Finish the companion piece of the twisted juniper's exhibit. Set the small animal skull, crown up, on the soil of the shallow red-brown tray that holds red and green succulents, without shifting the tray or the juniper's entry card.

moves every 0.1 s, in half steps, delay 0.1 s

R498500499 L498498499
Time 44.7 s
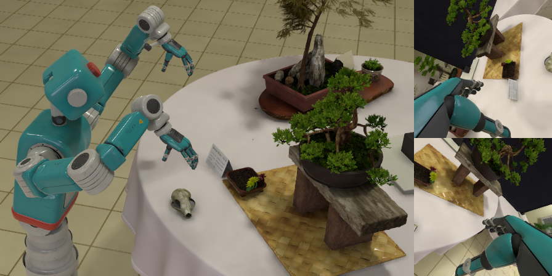C532 R488739600500600500598500478063t510492581i514569582m503570583r492570580l481569568e438728568 L482721686500600500403500522063t510508581i514431582m503430583r492430580l481431568e440727712

L498506492500498500500
L498516484500496500500
L500530473500492500500
L501546461500488498500
L504562448500484498500
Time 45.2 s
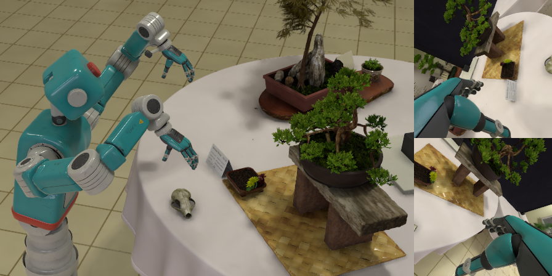C532 R488740600500600499598500478063t510492581i514569582m503570583r492570580l481569568e438728568 L483725684500600500402500519063t510508581i514431582m503430583r492430580l481431568e440728713

L503572437500482498500
L504576433500482500500
L504576433500480500500
R496498499 L505578435500480498500
L505578435500480498500e533492467
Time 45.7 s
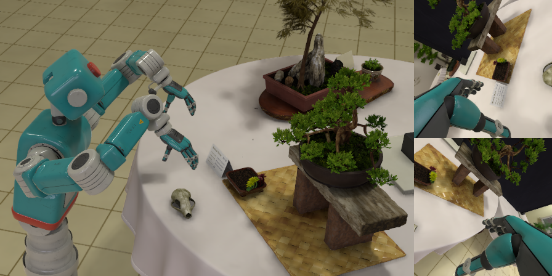C532 R488740600500600499598500478063t510492581i514569582m503570583r492570580l481569568e438728568 L485746666501600501400501501063t510508581i514431582m503430583r492430580l481431568e444731712

L504576433500480498500e539488458
L506576433500480498500e547492447
L507578435500480498500e551498438
L505578435498480499500
L504570439498482499500
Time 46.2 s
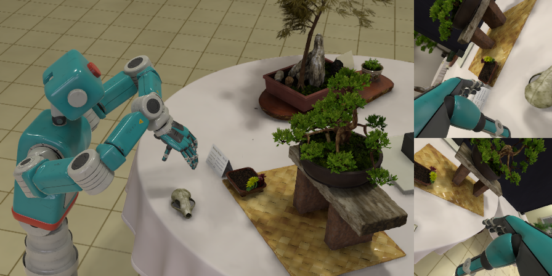C532 R488739600500600499598500478063t510492581i514569582m503570583r492570580l481569568e438728568 L487767649502600501401502483063t510508581i514431582m503430583r492430580l481431568e455730700

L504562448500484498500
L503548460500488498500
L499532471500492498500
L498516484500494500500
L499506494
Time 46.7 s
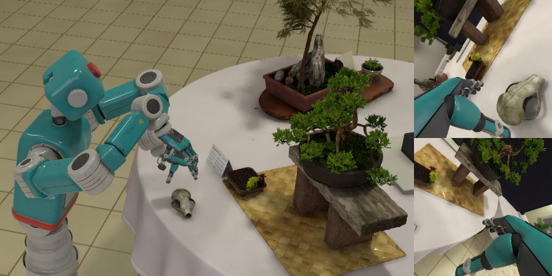C532 R488739600500600500598500478063t510492581i514569582m503570583r492570580l481569568e438728568 L488780638503600501404503472063t510508581i514431582m503430583r492430580l481431568e464733685

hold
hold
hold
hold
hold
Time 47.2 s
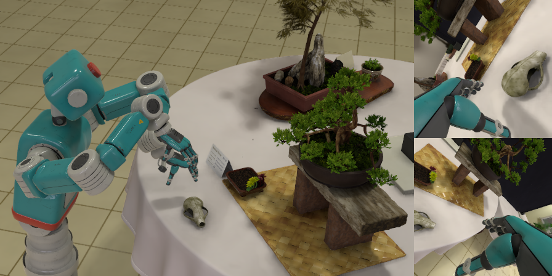C532 R488739600500600500598500478063t510492581i514569582m503570583r492570580l481569568e438728568 L488781637503600501404503471063t510508581i514431582m503430583r492430580l481431568e464734684

L496496501
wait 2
L500498500
L508498490
L517498477
L532502461
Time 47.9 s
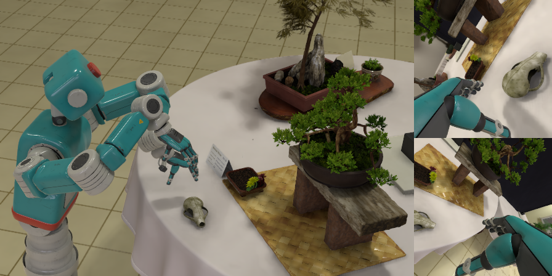C532 R488739600500600500598500478063t510492581i514569582m503570583r492570580l481569568e438728568 L489780637503600501404503472063t510508581i514431582m503430583r492430580l481431568e464734683

L540512453498500500500
L529532466
L511548485e509524477
L501550498
L499542502
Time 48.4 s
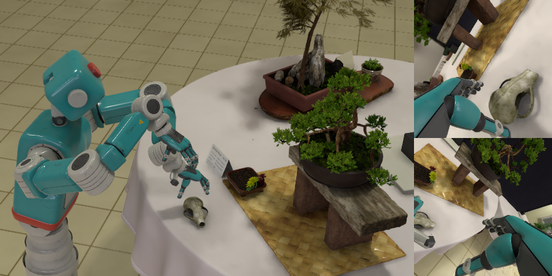C532 R488739600500600500598500478063t510492581i514569582m503570583r492570580l481569568e438728568 L497787628502600500404502471063t510508581i514431582m503430583r492430580l481431568e467738674

L499534502
L498526500
L498514500
hold
hold
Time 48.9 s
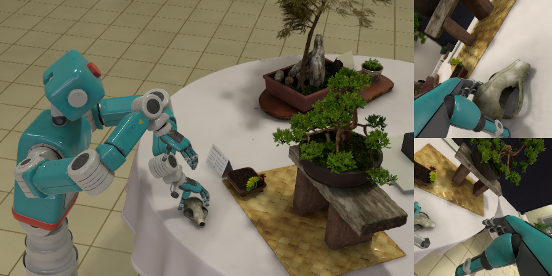C532 R488739600500600500598500478063t510492581i514569582m503570583r492570580l481569568e438728568 L497795628503600500404503471063t510508581i514431582m503430583r492430580l481431568e468742673

Lt500495501i500504501m500505500r500505500l500504502
Li500505501
Lt500494500i500506500m500505500r500505500
Lt500495500i500504500m500505500r500505500
Lt500496500i500504500m500505500r500505500l500503501
Lt500495500i500505500m500505500r500505500l500512503
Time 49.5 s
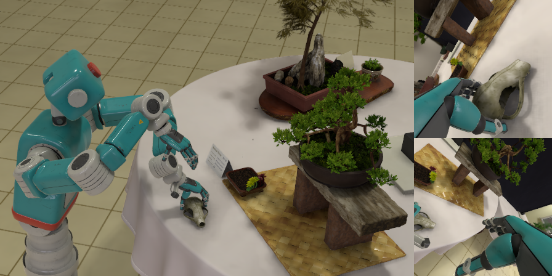C532 R488739600500600500598500478063t510492581i514569582m503570583r492570580l481569568e438728568 L497795628503600500404502471054t510501582i514437583m503436583r492436580l481435570e468742673

Lt500495500m500505500r500505500
Lt500498500i500499500m500501500r500505500l500504501
Lt500489501i500503501m500502500
Lt501480500i500508501m500504500
Lt501476498i500512500m500506500r500503500
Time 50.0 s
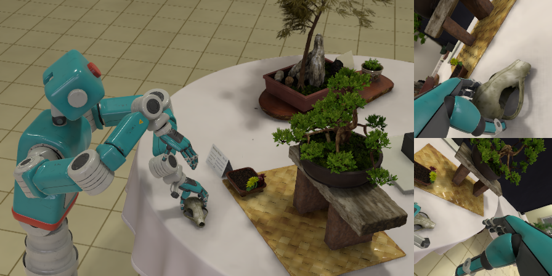C532 R488739600500600500598500478063t510492581i514569582m503570583r492570580l481569568e438728568 L497795628503600500404502471050t510499582i514439583m503439583r492443580l481444572e468742673

Lm500507499r500504500
Lt500479497m500508499
Li499512500
hold
Lr501504500
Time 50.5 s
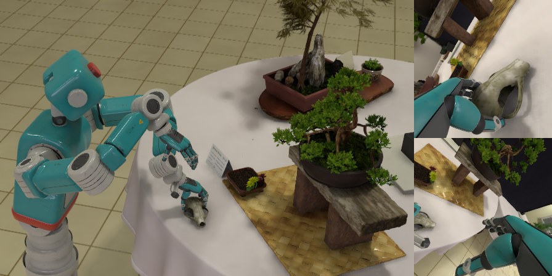C532 R488739600500600500598500478063t510492581i514569582m503570583r492570580l481569568e438728568 L497795628503600500404502471047t511496582i514440583m502440583r491443580l481443572e468742673

L498488500
L498474500
L497458503
L498446507
L500438510t499479498
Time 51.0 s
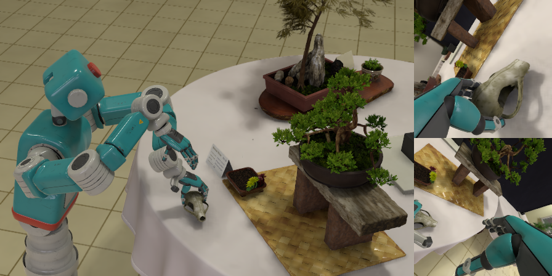C532 R488739600500600500598500478063t510492581i514569582m503570583r492570580l481569568e438728568 L497789629503600500404503471047t511496582i514440583m502440583r492443580l481443572e468740674

L501438514e490470511
L501450512e491474506
L500466508
L499482504
hold
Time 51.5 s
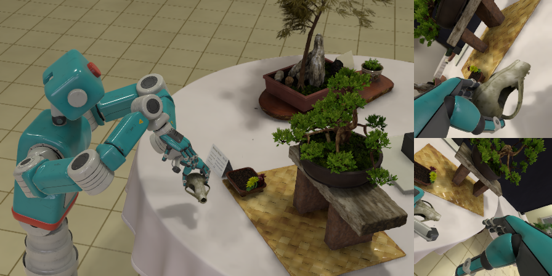C532 R488739600500600500598500478063t510492581i514569582m503570583r492570580l481569568e438728568 L498777631503600500404503471047t510497582i514440583m502440583r492443580l481443572e465733677

hold
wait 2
L506500509500504500500
L517500519500510500500
L531500534498520500500
L541500543498526499500
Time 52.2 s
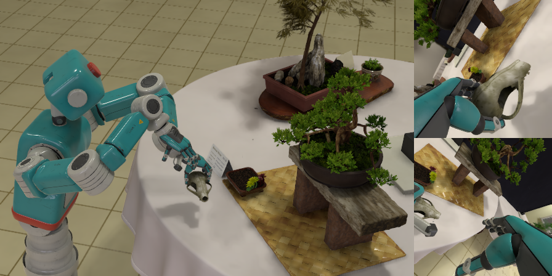C532 R488739600500600500598500478063t510492581i514569582m503570583r492570580l481569568e438728568 L500776633502600500403502475047t510497582i514440583m502440583r492443580l481443572e465733679

L547500550496530499500
L550498554496532499500
L550498554498532499500
L550500552498530500500
L552500551498532500500
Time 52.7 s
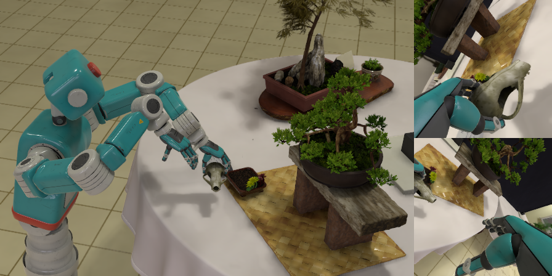C532 R488739600500600500598500478063t510492581i514569582m503570583r492570580l481569568e438728568 L512776646502600496400502501047t510497582i514440583m502440583r492443580l481443572e463738692

L552500551498532500500
L550500552498532499500
L549502550498532499500
L546510546498530499500
L540522538500526498500
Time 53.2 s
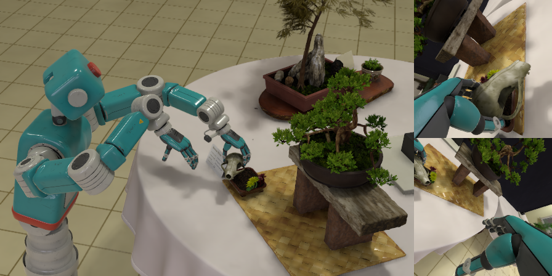C532 R488739600500600500598500478063t510492581i514569582m503570583r492570580l481569568e438728568 L527777659500600493404502529047t510497582i514440583m502440583r492443580l481443572e463743695

L526536521500516498500
L511544503
L501538498
L497524497
L495510497
